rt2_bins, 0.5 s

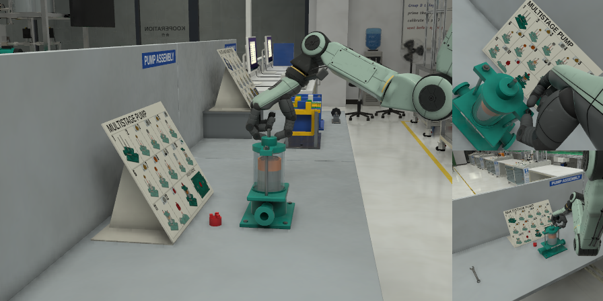R 584 -216 180, 0 0 -100, 97 26 0, 6, tips 22 38 129, 24 75 131, 8 53 89, -13 49 79. Base. Camera 437 1217 448, 18 -96 -20, -98 -18 -1

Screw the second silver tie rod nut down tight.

0 128 128 129 128 128 128 255 128 129 128 129 122 128 128 128 128 128 128 128 128 128 128
